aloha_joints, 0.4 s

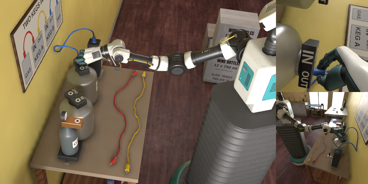R joints 49 22 55 18 -31 -69, 737 -496 1021, 58 -66 -47, 79 59 15, 12, tips 11 33 123, 22 59 125, 7 62 126, -10 43 56, -22 42 51. Torso joints 360. Base. Camera 919 953 2163, -25 -68 -69, -96 28 7
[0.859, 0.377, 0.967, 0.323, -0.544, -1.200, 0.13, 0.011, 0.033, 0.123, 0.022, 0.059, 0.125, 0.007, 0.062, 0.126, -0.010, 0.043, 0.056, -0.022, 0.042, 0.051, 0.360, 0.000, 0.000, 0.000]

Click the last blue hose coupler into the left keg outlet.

[0.861, 0.380, 0.943, 0.336, -0.544, -1.211, 0.00, 0.018, 0.061, 0.111, 0.021, 0.044, 0.120, 0.005, 0.046, 0.118, -0.010, 0.043, 0.056, -0.021, 0.041, 0.052, 0.360, 0.000, 0.000, 0.000]
